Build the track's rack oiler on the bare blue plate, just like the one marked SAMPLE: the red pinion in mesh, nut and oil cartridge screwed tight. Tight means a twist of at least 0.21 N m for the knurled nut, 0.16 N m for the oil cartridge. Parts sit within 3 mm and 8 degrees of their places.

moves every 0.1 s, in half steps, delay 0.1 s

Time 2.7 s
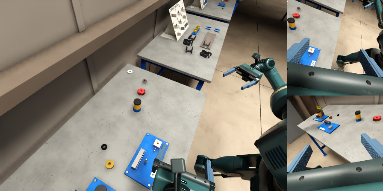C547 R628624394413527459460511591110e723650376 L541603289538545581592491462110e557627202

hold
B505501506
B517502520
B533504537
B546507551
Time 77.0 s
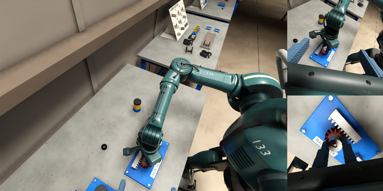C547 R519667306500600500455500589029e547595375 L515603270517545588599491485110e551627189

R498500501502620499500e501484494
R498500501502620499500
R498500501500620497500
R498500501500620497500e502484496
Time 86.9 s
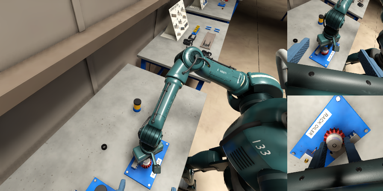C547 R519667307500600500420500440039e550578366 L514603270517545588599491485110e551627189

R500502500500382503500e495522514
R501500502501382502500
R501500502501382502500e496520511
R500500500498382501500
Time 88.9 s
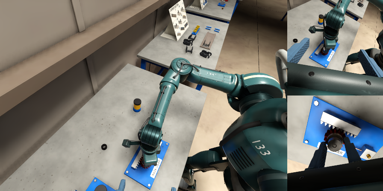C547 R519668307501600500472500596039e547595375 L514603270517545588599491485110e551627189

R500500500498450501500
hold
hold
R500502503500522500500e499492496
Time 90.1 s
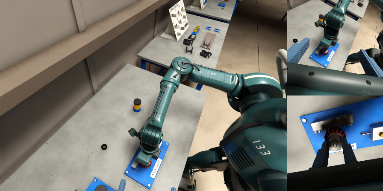C547 R519667306501600499552500585028e548593374 L515603270517545588599491485110e551627189

R500500503502620496500
R500500503502620496500e501488494
R500500503502620496500e501484492
R500500503502620496500
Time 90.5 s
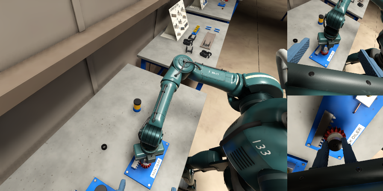C547 R519668306500600499599500516028e548591374 L515603270517545588599491485110e551627189

R500500503502620496500e502484493
R500500503500620497500
R500500503500620497500e503480490
R500500503499620496500
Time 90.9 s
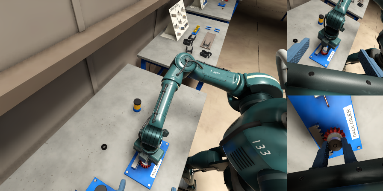C547 R519668306500600500576500436028e548587372 L515603270517545588599491485110e551627189

R500500503499620496500e503482490
R500500500499622496500
R500500500500620497500e504478489
R500500500500620497500
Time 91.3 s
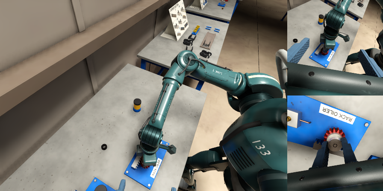C547 R519668307500600500500500400028e549583370 L515603270517545588599491485110e551627189

R500500500500618497500e506474485
R500500500500618497500
R500498500500620497500
R499498498499598498500
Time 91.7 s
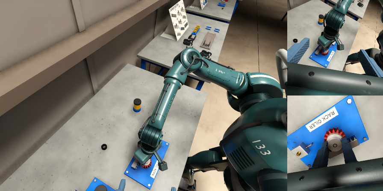C547 R519668307501600500424501435030e550578367 L515603270517545588599491485110e551627189

R497498500500554500500e505484491
hold
R499500498500504500504
hold
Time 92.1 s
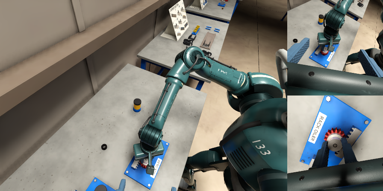C547 R519668307501600500403501474029e550576365 L515603270517545588599491485110e551627189

hold
hold
R499500498498502501511
hold
R500500500500500500500
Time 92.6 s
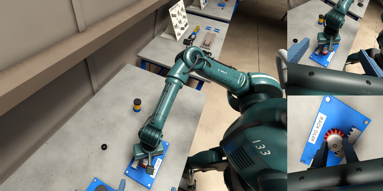C547 R519668307501600500403500475037e550576365 L515603270517545588599491485110e551627189

hold
R501490502501494502500
R501468504500484503500
R498456520500468503500
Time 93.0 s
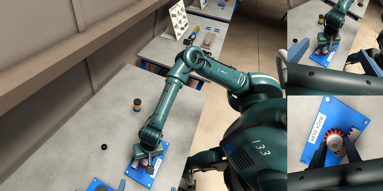C547 R519667307500600500404500473040e551575365 L514603270517545588599491485110e551627189

R493462549501450502500
R488474573501436502523e514496567
R487484584501430502500e518502575
R486490587501428502500e519508574
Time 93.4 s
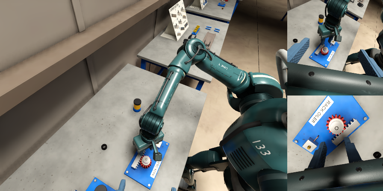C547 R518659316499600500418499443044e553573375 L514603270517545588599491485110e551627189

R488492588501428502500e522514574
R488494588501428502500e525516572
R488494588503426500500e527518568
R488496588503426500500e528516559
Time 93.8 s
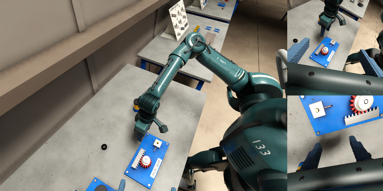C547 R515657334499600499458499409063e559575391 L514603270517545588599491485110e551627189

R486496589501428502500e529518556
R486498589501428502500e531516552
R488498588501426502500
R488500588502426503500
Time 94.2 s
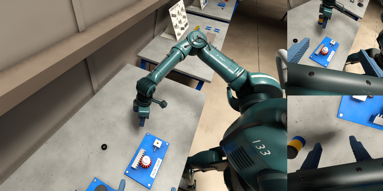C547 R512656353499600499511499401063e565579404 L514603270517545588599491485110e551627189

R486500589502428503500
R486502589503426500500e526518533
R488504588503426500500e525514529
R489508580501432502500e521514524
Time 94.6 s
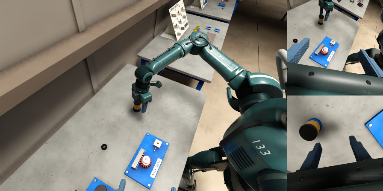C547 R510656372499600499560500420063e572584413 L515603270517545588599491485110e551627189

R489516564501444502500
R492516542501460502500
R496510518501480502500
hold
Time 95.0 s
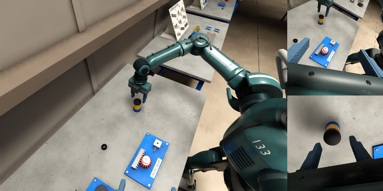C547 R508659386500600499588500452063e575587417 L514603270517545588599491485110e551627189

hold
R500500500
R498508501502500499500
R496526501
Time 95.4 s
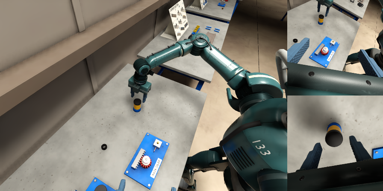C547 R508659387499600500589501454063e575587417 L514603270517545588599491485110e551627189

R496540501
R497538500
R500528500
R500518500
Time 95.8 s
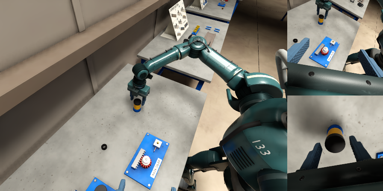C547 R507667387500600500589500454063e574591417 L514603270517545588599491485110e551627189

R500512500
hold
hold
R500500500502500499473
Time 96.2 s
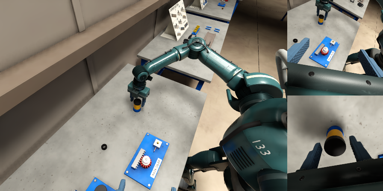C547 R507669387500600500589500454063e573592417 L514603270517545588599491485110e551627189

hold
R500500500500500500500
hold
hold
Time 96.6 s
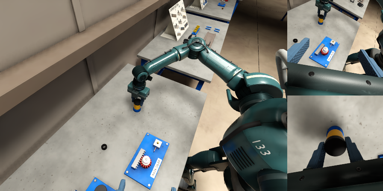C547 R507669387500600500589500454044e573592416 L514603270517545588599491485110e551627189

hold
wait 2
R500472500500490500500
R502444496500476500500e508472501
R507432479498460501500e506466498
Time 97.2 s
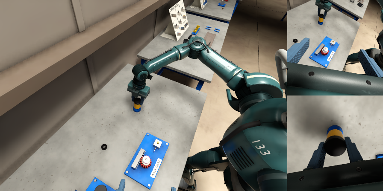C547 R507665387500600500591500458043e573591417 L514603270517545588599491485110e551627189

R518440461500444500500
R526454442500436500500
R532468430500432500500
R535478425500432500500e491488489
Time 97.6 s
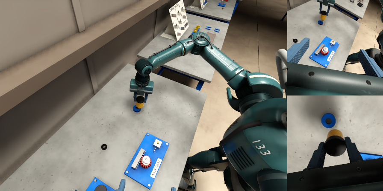C547 R511653377500600500600500499043e575585416 L514603270517545588599491485110e551627189

R537482421500432500500e489486486
R537486421500434500500e486486483
R537490421500434500500e481490479
R537492421500432500500e479492476
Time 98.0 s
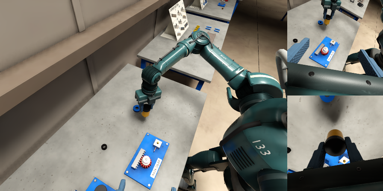C547 R519650361500600500588500547043e573583413 L515603270517545588599491485110e551627189

R537496421498432501500e476496473
R537498421498432501500e474498470
R535500422500434500500e470498465
R535506422500432500500e466502460
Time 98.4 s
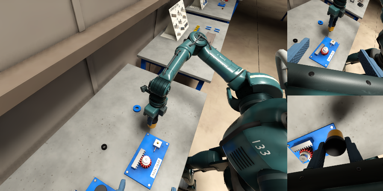C547 R526649344500600500554500584043e567581408 L515603270517545588599491485110e551627189

R533514426500434500500e467504457
R525524445498446501500
R515530468498460501500
R507522487500478500500
